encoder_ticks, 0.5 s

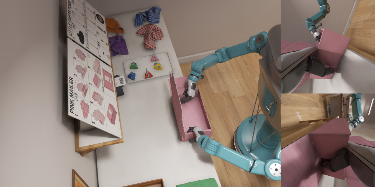R joints 50 31 -33 106 54 -60 -62, 622 -117 803, 68 2 -73, 2 100 5, 0, tips 15 37 124, 20 51 125, 4 50 125. L joints 77 46 -62 89 101 -50 -76, 629 151 811, 46 -19 -87, 10 98 -16, 10, tips 15 -39 125, 20 -63 124, 4 -63 124. Torso joints 158. Base. Camera 821 822 2213, 3 -59 -80, -98 12 -12
2622,2396,1673,3255,2660,1367,1340,0,15,37,124,20,51,125,4,50,125,2924,2566,1337,3059,3198,1476,1182,10,15,-39,125,20,-63,124,4,-63,124,158,0,0,2048

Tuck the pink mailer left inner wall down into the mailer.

2620,2395,1672,3252,2660,1371,1336,0,16,49,120,20,42,121,5,49,124,2924,2566,1338,3057,3199,1476,1181,49,15,-15,124,21,-84,125,4,-83,125,158,0,0,2048
